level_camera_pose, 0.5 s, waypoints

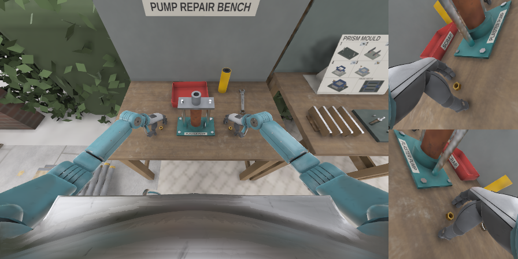R 212 636 408, -1 100 2, -49 -2 87, 78, tips 15 1 125, 21 94 125, 4 94 125. L -197 635 410, 1 100 1, -51 2 -86, 72, tips 15 1 124, 21 -86 125, 4 -86 125. Base. Head 0 58. Camera 651, 0 85 53, 100 0 0
R553659352499600502451498587078t500500500i500500500m500500500 L451659352501600501449502414072t500500500i500500500m500500500 B500500500 E500500

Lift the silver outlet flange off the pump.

R552642352494600500455497589079t500498499 L467612363492599515433506426064t500493500
